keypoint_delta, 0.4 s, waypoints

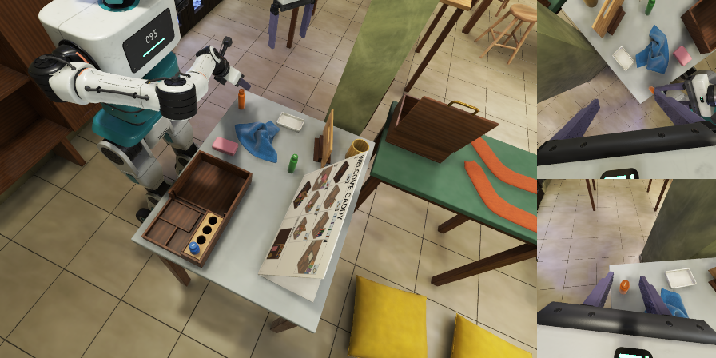R -30 792 919, 39 77 51, 79 0 -62, 60. L 129 596 938, 0 100 0, -81 0 -58, 128. Base. Camera 935, 9 86 51, 99 -10 0

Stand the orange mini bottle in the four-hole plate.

R501565499500501499500501499 L500500500
